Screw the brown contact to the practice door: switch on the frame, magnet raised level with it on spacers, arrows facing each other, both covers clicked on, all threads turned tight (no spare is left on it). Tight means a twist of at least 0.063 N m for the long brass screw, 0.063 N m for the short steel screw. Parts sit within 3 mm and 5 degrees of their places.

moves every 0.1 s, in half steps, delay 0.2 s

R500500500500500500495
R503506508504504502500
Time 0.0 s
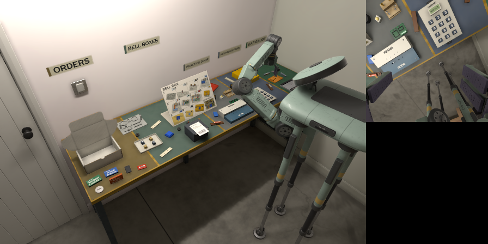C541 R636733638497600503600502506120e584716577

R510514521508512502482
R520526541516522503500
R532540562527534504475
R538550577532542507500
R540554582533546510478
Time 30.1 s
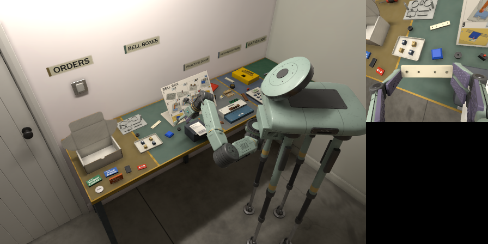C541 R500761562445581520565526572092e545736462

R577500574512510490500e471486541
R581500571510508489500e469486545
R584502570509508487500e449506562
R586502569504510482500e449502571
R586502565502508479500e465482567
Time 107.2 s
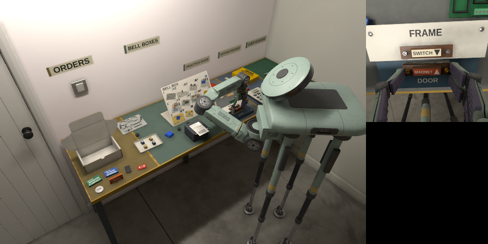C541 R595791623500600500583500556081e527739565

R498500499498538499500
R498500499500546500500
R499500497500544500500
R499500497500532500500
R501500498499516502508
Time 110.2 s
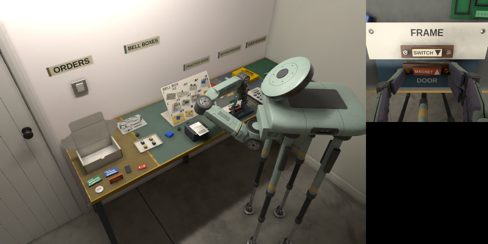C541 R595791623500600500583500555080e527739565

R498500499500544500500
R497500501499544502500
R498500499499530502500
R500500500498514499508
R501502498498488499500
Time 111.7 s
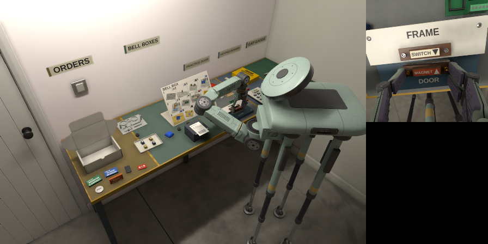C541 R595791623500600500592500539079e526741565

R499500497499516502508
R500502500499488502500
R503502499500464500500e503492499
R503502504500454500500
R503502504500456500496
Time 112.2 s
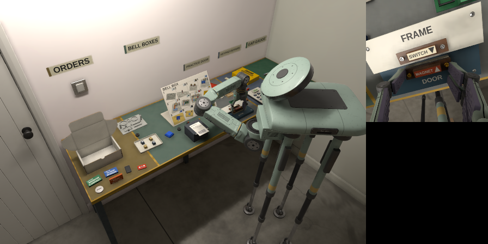C541 R595791623500600500591500541085e526741565

R502500501500470500500
R501500498500490500482
R499500497500516500500
R498500499500538500500
R498500499500544500500
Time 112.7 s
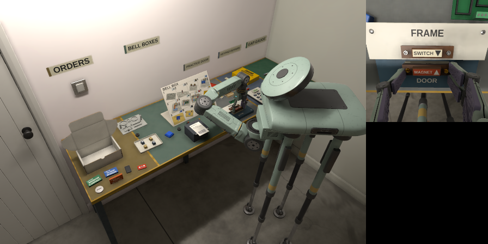C541 R595791623500600500585500553080e527739565

R498500499500544500500
R499500497500532500500
R501502498500514500508
R500502500498488499500
R502502501498464499500
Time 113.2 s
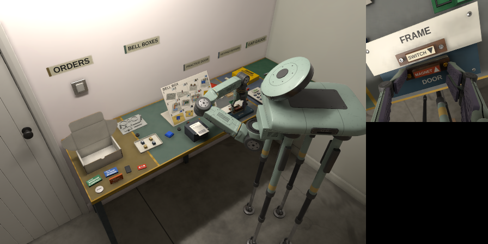C541 R595790623500600500597500525075e526742566

R502502501500452500500e504486497
R502500501500454500496
R502500501500472500500
R502500501500490500482
R500500500500516500500
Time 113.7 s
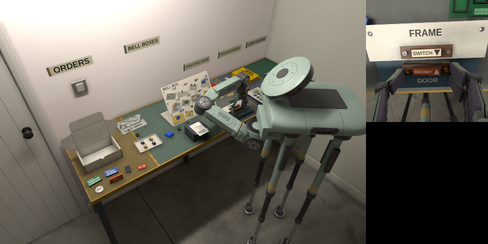C541 R595791623500600500583500556081e527739565

R498500499500534500500
R498502499500526500500
hold
R500502500500504500500
hold
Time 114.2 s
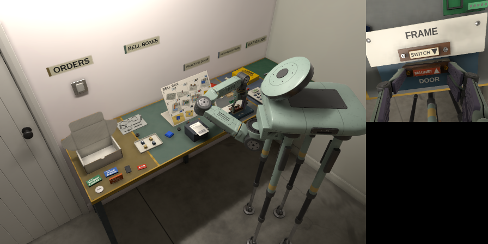C541 R595790623500600500590500543078e526740565

hold
hold
R500502500500516500500
R498502499500532500500
R498502499500530500500
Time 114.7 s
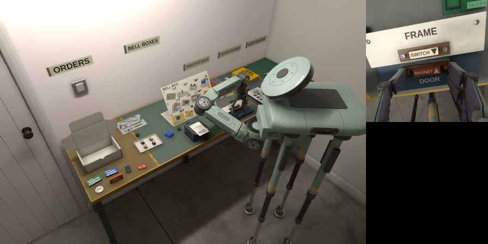C541 R595790623500600500593500538078e526741565

R500502500500514500508
R500504500500488500500
R502504501500464500500
R502500501500454500500e505486498
R502500501500456500497
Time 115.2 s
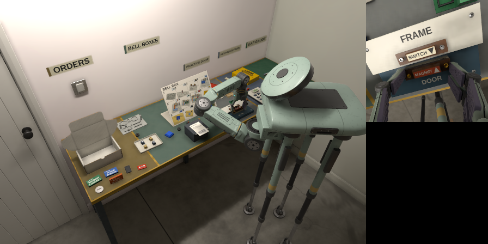C541 R595791623500600500593500537085e526741565

R502500501500470500500
R500500500500490500483
R498500499500516500500
R498500499498536499500
R498500499498544499500
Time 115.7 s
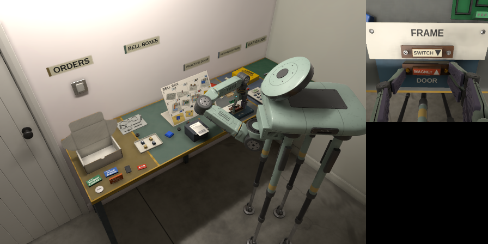C541 R595791623500600500587500550080e527739565

R498500499500544500500
R498500499500532500500
R500502500500514500508
R501502498499486502500
R503502499499464502500
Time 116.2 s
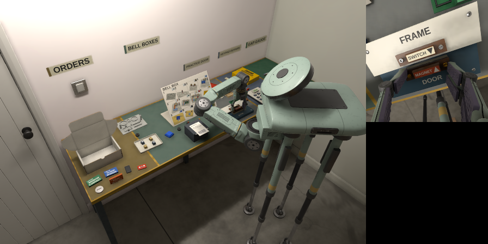C541 R595790623500600500597500525076e526743566

R504500502500454500500e504488497
R502500501500454500497
R500502500500470500500
R500500500500490500483
R500500500500516500500
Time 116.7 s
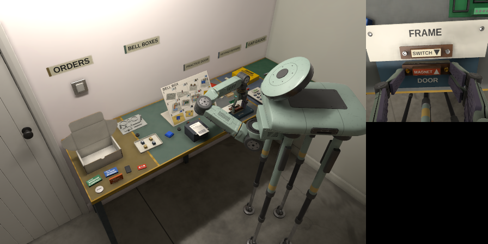C541 R595791623500600499583501556082e527739565

R498500499500536500489
R498500499500542500500
R498500499500538500500
R498500499500526500500
R501502498500512500508
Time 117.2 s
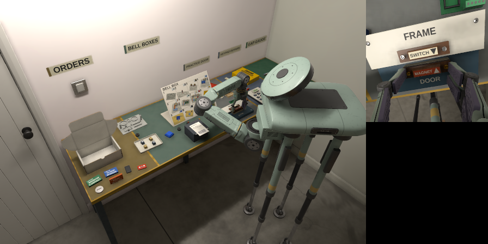C541 R595790623500600500595500533077e526742566

R501502498500490500500
R502500501500470500500
R502500501500458500500
R502500501500460500500
R502500501500472500500
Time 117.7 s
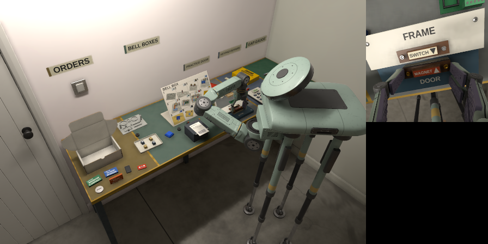C541 R595791623500600500588500548085e527740565

R501500503500484500484
R500500500498498499500e500506504
R498500499498510499500e497512505
R498500499500522500500
R500500500500528500500
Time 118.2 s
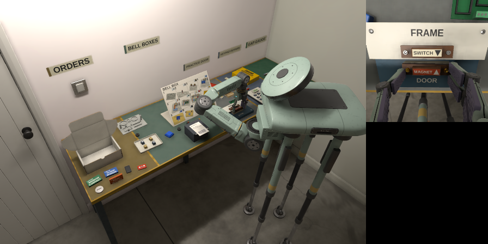C541 R595791623500600499584500554080e527739565

R501500498500520500500
hold
R501502498
hold
hold
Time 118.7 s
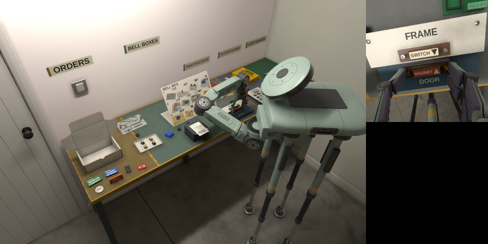C541 R595791623500600500591500542078e526741565

R501502498500514500500
R499500497500528500500
R498500499500526500500
R499502502500514500510
R501502503499490502509
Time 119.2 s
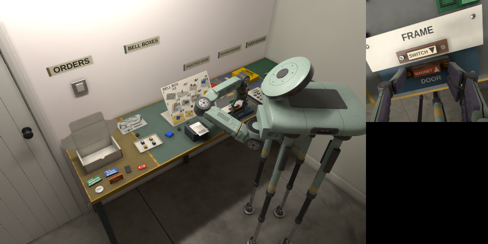C541 R595790623500600500596500529076e526742566

R501502503499468502500
R502500501500460500500
R502500501500462500500
R502500501500472500500e503494499
R502500501500486500483
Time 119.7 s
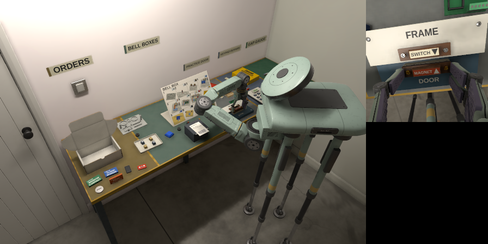C541 R595791623500600499584501554085e527739565

R500500500500498500500
R498500499500508500500
R500502500500520500500
R498500499500528500500
R500500500500522500500
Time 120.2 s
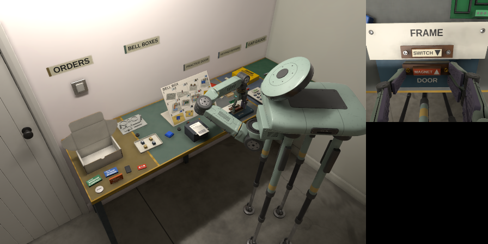C541 R595791623500600499587500550080e527740565

R500502500500512500500
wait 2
R500502500500508500500
hold
R500502500500510500500
R500502500500512500500
